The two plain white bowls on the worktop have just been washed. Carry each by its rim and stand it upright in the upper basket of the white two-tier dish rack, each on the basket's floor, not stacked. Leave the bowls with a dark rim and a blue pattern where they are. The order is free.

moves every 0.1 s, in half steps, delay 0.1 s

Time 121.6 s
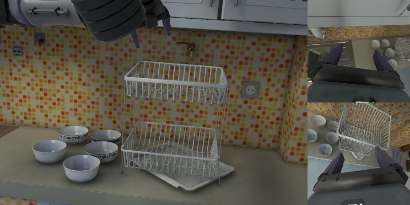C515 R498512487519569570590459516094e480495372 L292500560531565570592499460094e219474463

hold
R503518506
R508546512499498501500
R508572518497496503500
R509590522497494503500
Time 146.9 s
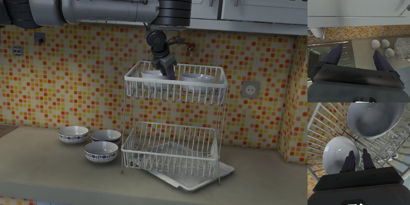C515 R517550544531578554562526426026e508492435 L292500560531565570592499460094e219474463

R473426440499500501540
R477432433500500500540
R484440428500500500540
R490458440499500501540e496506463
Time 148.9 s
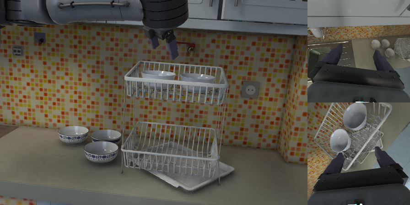C515 R510523509531579554562526426094e503490405 L292500560531565570592499460094e219475463

hold
hold
hold
hold
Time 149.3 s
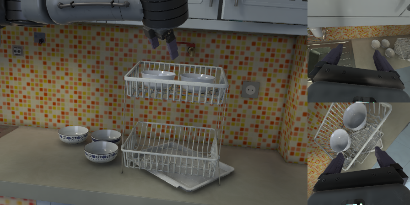C515 R510523509531579554562526426094e503490406 L292500560531565570592499460094e219475463

done
